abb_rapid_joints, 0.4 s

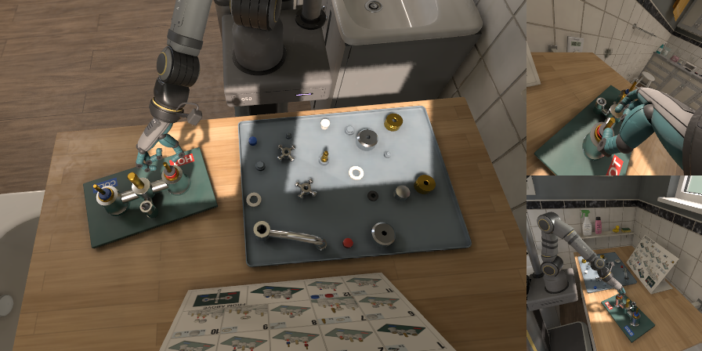R joints 20 1 -13 134 -60 7 100, 412 -225 957, 35 13 -93, 36 -93 0, 21, tips 13 16 91, 14 62 92, 5 37 61. Torso joints 538. Base. Camera 747 -16 1600, -42 0 -91, 7 100 -3
MoveAbsJ [20.2,1.0,-13.1,133.6,-59.6,6.9,100.4], vmax, fine, tool0;
g_MoveTo 20.7;
Set_thumb [13.4,16.3,90.5];
Set_index [13.6,62.4,91.8];
Set_middle [5.2,36.8,61.3];
Set_torso [537.9];
Set_base [0.0,0.0,0.0];

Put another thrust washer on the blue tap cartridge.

MoveAbsJ [12.4,-1.8,-12.6,131.5,-24.6,8.8,61.8], vmax, fine, tool0;
g_MoveTo 21.1;
Set_thumb [13.2,16.3,90.6];
Set_index [13.6,62.5,91.7];
Set_middle [5.2,36.9,61.8];
Set_base [0.1,0.0,0.0];
